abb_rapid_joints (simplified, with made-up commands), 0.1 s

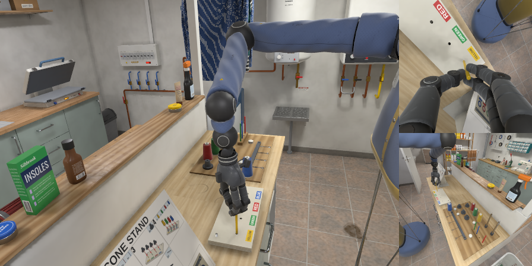R joints 93 15 -112 114 -68 -1 47, 571 50 994, -8 1 -100, -76 64 7, 0, tips 0 -9 176, 15 10 178, -15 6 176. Torso joints 888. Base. Camera 376 784 1600, 35 -85 -39, -94 -35 -7
MoveAbsJ [93.1,15.0,-112.5,113.5,-68.1,-1.2,46.7], v10, fine, tool0;
g_MoveTo 0.0;
Set_thumb [0.0,-9.4,175.8];
Set_index [15.2,10.0,177.6];
Set_middle [-15.2,5.5,175.9];
Set_torso [888.1];
Set_base [0.0,0.0,0.0];

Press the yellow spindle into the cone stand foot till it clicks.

MoveAbsJ [92.8,15.0,-112.7,113.3,-67.8,-1.7,46.5], v50, fine, tool0;
g_MoveTo 0.3;
Set_thumb [0.0,-5.1,173.8];
Set_index [15.2,3.3,175.0];
Set_middle [-15.2,5.6,175.8];
Set_base [-0.1,0.1,0.0];
